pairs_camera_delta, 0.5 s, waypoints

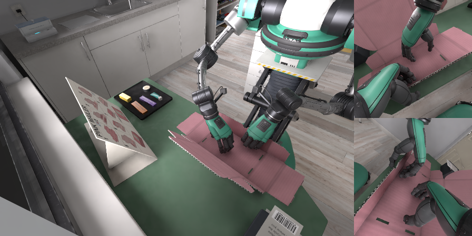R 181 96 759, 4 65 76, 66 56 -51, 60, tips 15 10 125, 21 84 126, 4 85 126, -12 85 122, -28 87 109. L 299 78 755, 7 42 90, 71 -65 25, 30, tips 16 -25 124, 21 -70 125, 4 -70 125, -12 -70 121, -28 -71 110. Base. Camera 643, -9 -70 -71

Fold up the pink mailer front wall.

R: position x=+0 y=+4 z=+8 rotation rx=+1.3 ry=-0.5 rz=+0.3 grip=+2 thumb thumb_x=+0 thumb_y=+0 thumb_z=+0 index index_x=-1 index_y=+1 index_z=-1 middle middle_x=+0 middle_y=+2 middle_z=+1 ring ring_x=+0 ring_y=+0 ring_z=+0 little little_x=+0 little_y=+0 little_z=+0 | L: position x=-5 y=+6 z=-4 rotation rx=+0.3 ry=+1.0 rz=+0.8 grip=-11 thumb thumb_x=-1 thumb_y=-4 thumb_z=+0 index index_x=+0 index_y=+7 index_z=+0 middle middle_x=+0 middle_y=+6 middle_z=+0 ring ring_x=+0 ring_y=+6 ring_z=+0 little little_x=+1 little_y=+9 little_z=+0
